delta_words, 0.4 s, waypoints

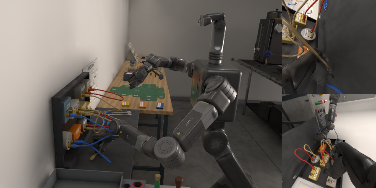R -49 398 1400, -72 69 3, -4 -1 -100, 13, tips 17 27 106, 17 67 107, 6 44 74, -10 40 66, -21 39 59. L -192 670 1115, -41 89 -21, 44 -1 -90, 9, tips 17 -30 106, 17 -65 108, 7 -43 74, -10 -41 66, -21 -39 60. Base. Camera 1513, 1 29 96, 100 -4 0

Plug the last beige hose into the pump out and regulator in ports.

R right 0 close 1t500500500i499500500m500500500r500500500l500500500 L right 1 down 2 near 1 ccw 1 tipleft 1 open 2t500501500i500500500m500500500r500501500l500500500 B500500500
